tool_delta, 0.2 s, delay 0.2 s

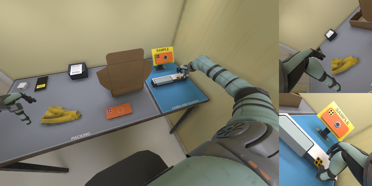R 325 504 590, 0 100 0, -32 0 95, 25, tips 13 13 90, 13 66 91, 5 37 62. L -399 357 193, 0 100 0, 43 0 -90, 81, tips 13 10 103, 18 -89 104, 3 -90 105. Base. Camera 574, 3 77 63, 100 -4 0

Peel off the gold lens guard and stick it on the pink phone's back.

R500501522500500500501t500500500i500500500m500500501 L500500500t500500500m500500500 B500500500
